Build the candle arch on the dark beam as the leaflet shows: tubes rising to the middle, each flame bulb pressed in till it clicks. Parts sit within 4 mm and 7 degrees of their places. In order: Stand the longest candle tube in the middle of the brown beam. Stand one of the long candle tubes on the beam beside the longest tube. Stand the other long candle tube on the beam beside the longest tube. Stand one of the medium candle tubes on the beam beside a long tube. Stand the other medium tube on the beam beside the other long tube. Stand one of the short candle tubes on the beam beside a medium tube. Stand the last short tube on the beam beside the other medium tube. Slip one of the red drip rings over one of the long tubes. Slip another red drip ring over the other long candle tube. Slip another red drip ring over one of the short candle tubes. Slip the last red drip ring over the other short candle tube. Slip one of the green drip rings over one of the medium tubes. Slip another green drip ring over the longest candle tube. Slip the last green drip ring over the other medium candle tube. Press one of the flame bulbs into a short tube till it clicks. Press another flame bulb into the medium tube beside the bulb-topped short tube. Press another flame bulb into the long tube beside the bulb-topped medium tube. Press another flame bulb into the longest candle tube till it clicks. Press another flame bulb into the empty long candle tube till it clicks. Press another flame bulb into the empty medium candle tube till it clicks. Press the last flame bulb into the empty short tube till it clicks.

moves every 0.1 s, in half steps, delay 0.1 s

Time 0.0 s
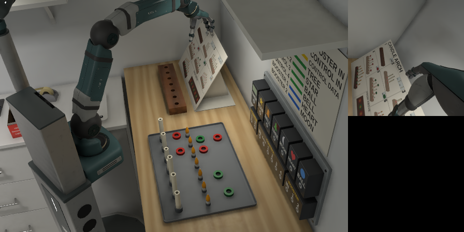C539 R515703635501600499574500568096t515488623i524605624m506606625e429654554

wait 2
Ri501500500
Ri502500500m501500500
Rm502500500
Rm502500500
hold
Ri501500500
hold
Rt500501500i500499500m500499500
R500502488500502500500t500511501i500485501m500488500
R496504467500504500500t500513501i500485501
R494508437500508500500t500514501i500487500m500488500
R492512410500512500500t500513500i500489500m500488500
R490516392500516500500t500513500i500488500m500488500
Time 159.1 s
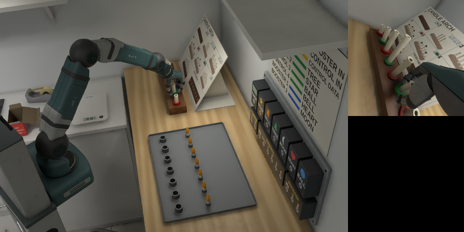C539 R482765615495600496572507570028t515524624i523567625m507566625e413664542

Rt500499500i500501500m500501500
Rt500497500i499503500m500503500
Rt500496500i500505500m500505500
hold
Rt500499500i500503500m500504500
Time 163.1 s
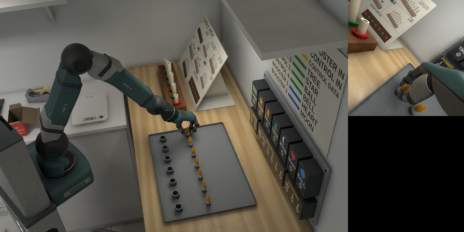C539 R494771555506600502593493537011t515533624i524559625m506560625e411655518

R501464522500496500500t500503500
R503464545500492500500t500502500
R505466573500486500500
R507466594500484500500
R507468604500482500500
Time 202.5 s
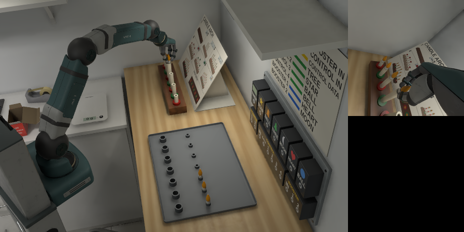C539 R478735640500600500562500578010t515532624i524557626m506557625e409665547

hold
hold
Rt501506498i500497499m500498499
Rt501510498i499495499m500496499
R500502500t502512496i499494498m500495498
R500510500t502514496i498492498m499494498
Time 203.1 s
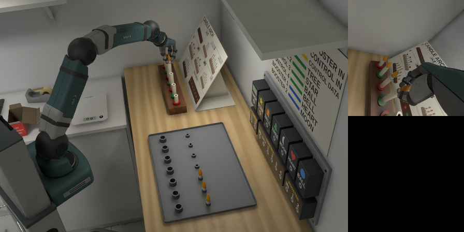C539 R478736640500600500562500578007t515534624i524556626m507556625e409665547

R500518500t502515495i498491497m499493497
R500522500t502516495m499493497
R500524500498500502500t502518494i498490496m500492497
Rt503520492i498489495m500492496
R502516500t503521492m500491496
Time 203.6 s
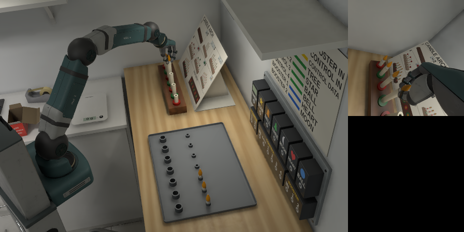C539 R478737641501600501562499578005t516535623i524555625m506555624e409666548

R500506498
R500496500
R500486500
R500482500
hold
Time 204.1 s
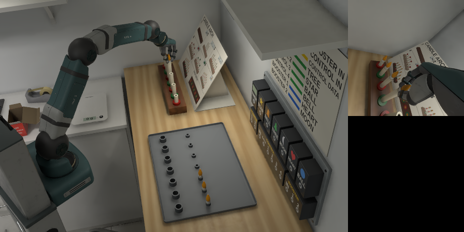C539 R478735640500600500562500578005t516535624i525556625m507555625e409665547

hold
hold
R500510500
R500518500t501515495i497491497m499492496
R500516500t500505499i499497499m500497499
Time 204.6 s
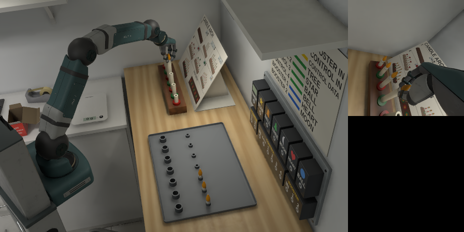C539 R478736640500600500562500578006t516535624i525556625m507555625e409666547

Rt500499500i500501500m500501500
R498504500t500497500i500503500m500504500
Rt500496500i500505500m500505500
hold
Rt500499500i500504500m500504500
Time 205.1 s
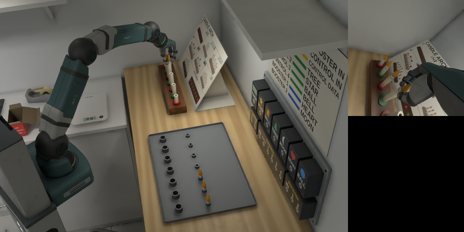C539 R478737640500600500562500578015t516530624i525561626m507560625e409666548

hold
R500496500t500496500i499506499m500506500
R500480500i499505500
R500460500
R500446496
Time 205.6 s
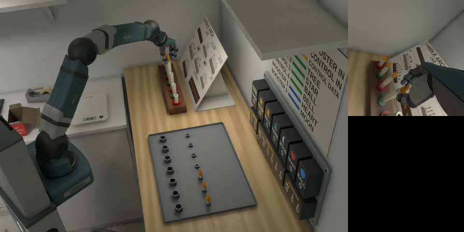C539 R478731640500600500562500578025t515527624i524567625m507567625e409665547

R503442490
R506450468500504500500
R511462443500508500500
R515478415500512500500
R519494400500514500500
